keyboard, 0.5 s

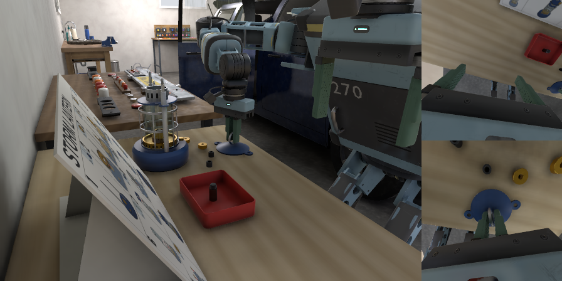R 66 313 827, 0 100 1, -75 0 66, 13. L 184 111 355, 0 100 0, -48 0 88, 110. Base. Camera 349, 0 36 93, 100 0 0

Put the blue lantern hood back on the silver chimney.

R> r10 x13
